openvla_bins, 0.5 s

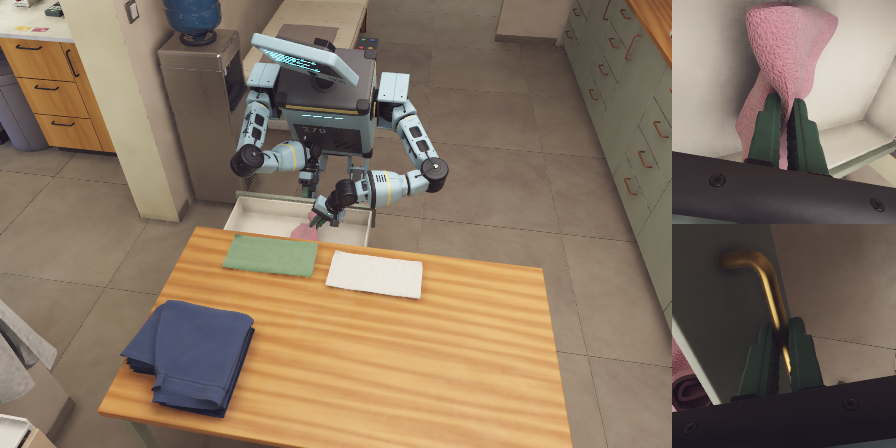R -126 -90 1992, -11 98 13, 14 -12 98, 10. L -79 4 1811, -55 53 64, -82 -50 -28, 7. Base. Camera 2033, 0 -72 -69

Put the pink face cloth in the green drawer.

128 128 128 128 128 128 1 157 147 139 127 133 123 11 128 128 128
